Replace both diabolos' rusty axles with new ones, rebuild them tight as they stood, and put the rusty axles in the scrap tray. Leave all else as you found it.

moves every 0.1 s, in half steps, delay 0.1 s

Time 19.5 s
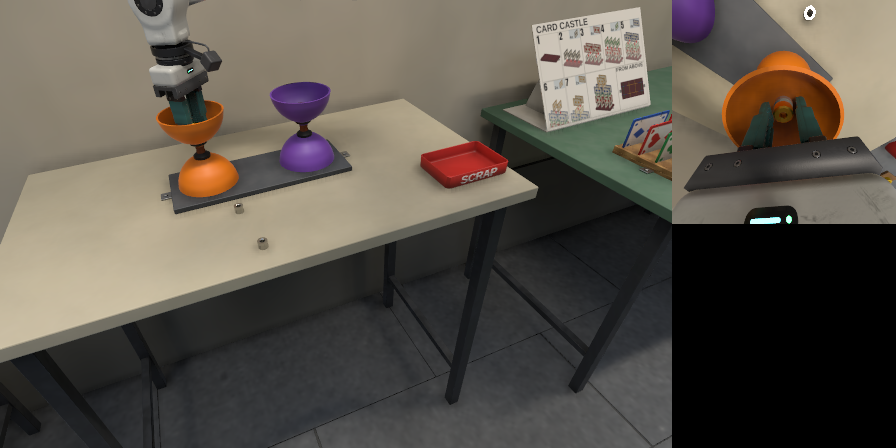C537 R426580438500600500468500405033e507505437

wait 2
R502500501500546500500e504510500
R500500500500592500500
R500500500500612500500
R500500500500612500500
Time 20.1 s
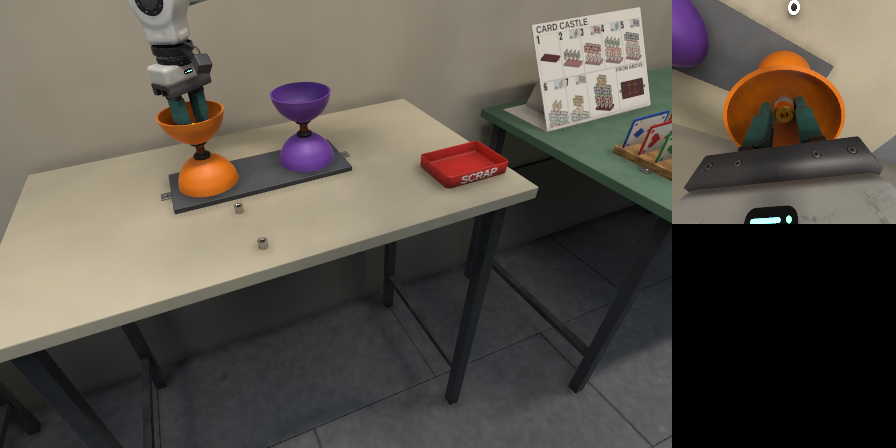C537 R426580438500600500439500421033e508506437

R500500500500612500500
R500498500500612500500
R501498498500612500500
R503500499500612500500
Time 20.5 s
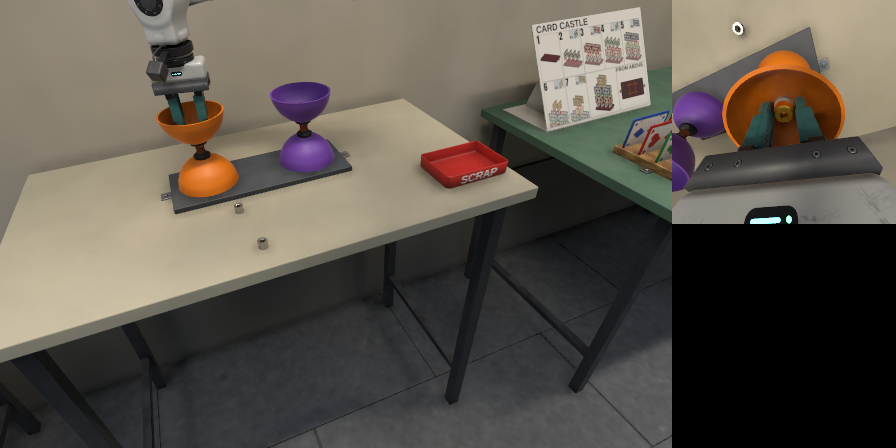C537 R426580438500600500400500492033e508507437

R500500500500612500500
R500498500500612500500e501512498
R500498500500612500500
R500500500500612500500
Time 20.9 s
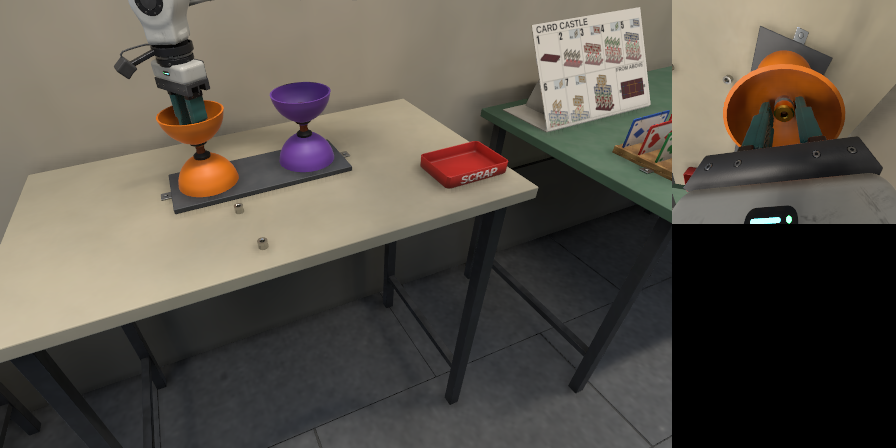C537 R426580438500600500427500568033e508508437

R500500500500612500500
R501500498500612500500
R500498500500612500500
R500498500500612500500
